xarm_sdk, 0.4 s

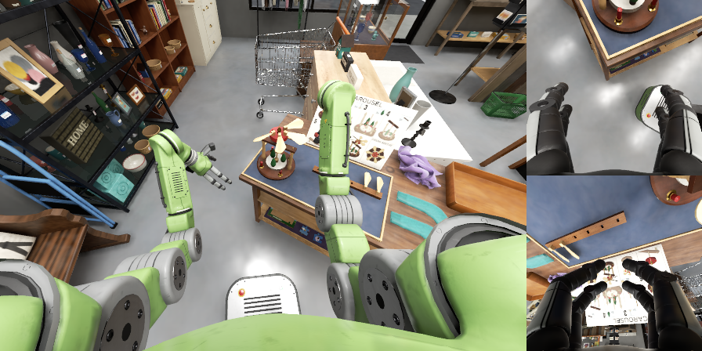R 589 -334 245, 26 -37 -89, 82 57 0, 23, tips 19 -19 146, 18 20 147, -18 19 147, -18 -19 147. L 561 143 128, 19 -42 -89, -88 -47 3, 126, tips 18 74 147, 18 -74 147, -18 -74 147, -18 74 147. Base. Camera 106 -7 736, 57 -6 -82, -10 -100 0
right.set_servo_cartesian([589.3, -333.9, 245.1, 179.8, 26.6, 125.0])
right.set_gripper_position(155)
right.move_thumb(18.9, -19.4, 146.4)
right.move_index(18.4, 19.6, 147.0)
right.move_middle(-18.4, 19.2, 146.7)
right.move_ring(-18.4, -19.1, 146.7)
left.set_servo_cartesian([560.5, 142.8, 127.6, 177.9, -27.3, -60.7])
left.set_gripper_position(850)
left.move_thumb(18.4, 74.0, 146.6)
left.move_index(18.4, -74.1, 146.5)
left.move_middle(-18.4, -74.1, 146.5)
left.move_ring(-18.4, 74.1, 146.5)
base.move(0.0, 0.0, 0.0)

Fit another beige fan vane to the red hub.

right.set_servo_cartesian([543.4, -412.1, 195.4, 180.2, 25.7, 132.5])
right.set_gripper_position(157)
right.move_thumb(19.0, -19.3, 146.4)
right.move_index(18.4, 19.7, 147.0)
right.move_middle(-18.4, 18.7, 146.8)
right.move_ring(-18.4, -18.7, 146.8)
left.set_servo_cartesian([560.3, 142.3, 127.8, 178.0, -27.2, -60.8])
base.move(0.0, -0.1, 0.0)
